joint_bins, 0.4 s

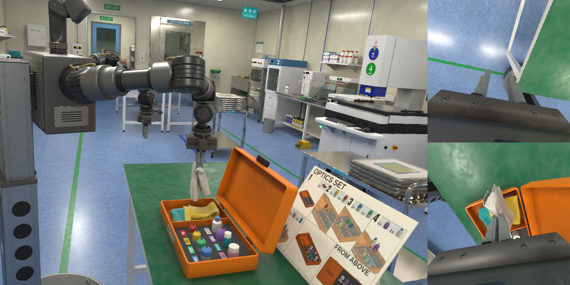R joints 116 61 -126 116 -73 5 -102, 436 -434 193, 0 1 -100, 89 -45 0, 3. L joints 102 30 -126 88 -60 11 -51, 573 291 132, 0 0 -100, -32 -95 0, 35. Torso joints 786. Base. Camera -307 -1439 607, 60 76 -25, 79 -60 9

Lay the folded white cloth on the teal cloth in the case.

131 148 123 108 122 128 66 0 128 128 128 128 128 128 128 80 128 128 128 128
